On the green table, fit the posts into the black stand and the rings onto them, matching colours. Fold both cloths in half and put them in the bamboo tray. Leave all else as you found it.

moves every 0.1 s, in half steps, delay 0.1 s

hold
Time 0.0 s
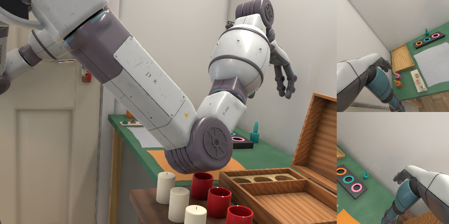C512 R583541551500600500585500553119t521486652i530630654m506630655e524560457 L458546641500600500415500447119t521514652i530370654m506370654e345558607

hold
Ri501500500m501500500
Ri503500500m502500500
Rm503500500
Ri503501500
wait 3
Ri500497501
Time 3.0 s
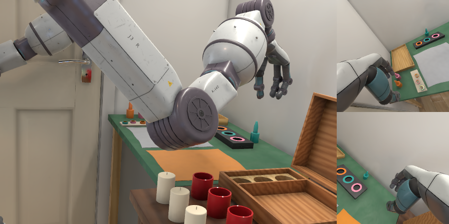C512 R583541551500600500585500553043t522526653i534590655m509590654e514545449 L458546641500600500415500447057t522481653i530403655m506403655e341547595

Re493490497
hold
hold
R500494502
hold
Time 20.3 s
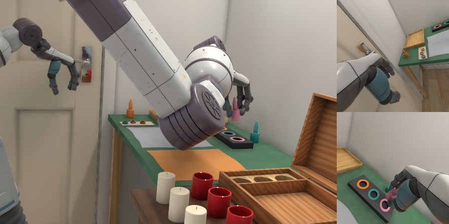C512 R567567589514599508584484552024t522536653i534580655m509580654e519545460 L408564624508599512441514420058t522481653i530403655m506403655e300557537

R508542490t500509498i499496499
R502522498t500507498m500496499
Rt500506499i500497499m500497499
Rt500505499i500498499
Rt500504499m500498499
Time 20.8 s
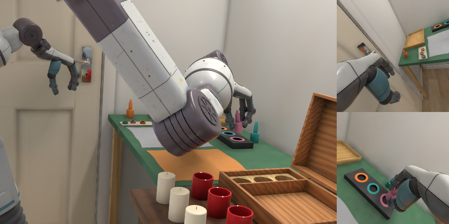C512 R569575587515599509584483552025t521535653i534580655m509580655e516547455 L408564624508599512441514420058t522481653i530403655m506403655e300557537

hold
R502508502t501505499
R504516501t501508498i499497499m500496498
R504524501t501510497i499496499m499495498
R502524502t501511497i499495499
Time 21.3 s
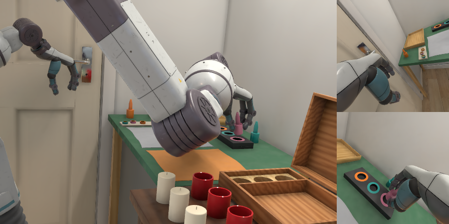C512 R570578587515599509584483552025t522535653i534580654m509580654e516548455 L408565624508599512441514420058t522481653i530403655m506403655e300557537

R500522500t501512497i499494499m500494498
R500516500t501515496i499492498m500493497
R498510498
R495506497
R493504497t501514497m500493498
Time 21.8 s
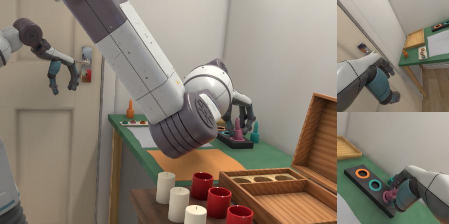C512 R570582587515599509584483552023t522536653i534580654m509580654e515549455 L408564624508599512441514420058t522481653i530403655m506403655e300557537

R496502499
R500504500495500507500e512492508
R507506503491500516500t501512497i499494498m500494498
R509510506488500521500t501510497
R511514506488500521500t500508498i499495499m500495499
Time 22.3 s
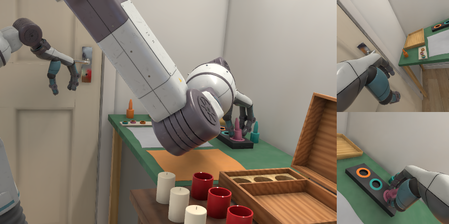C512 R570583587508600505585490552023t522537653i534581654m509580654e516548457 L408565624508599512441514420058t522481653i530403655m506403655e300557537

R507512505492500512500
R502506502
R500504498
Rt500507498m499496498
Rt500506499i499496499
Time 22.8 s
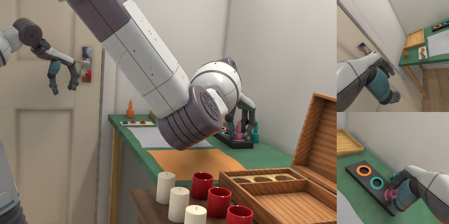C512 R571585587501600501585499553024t522536653i534581655m509580655e518546461 L408564624508599512441514420058t522481653i530403655m506403655e300557537

hold
Rt500505499i499497499m500497499
Rt500502500i500499500m500499500
R500502500t500500499i501500500m500501500
Rt500499500i500501500
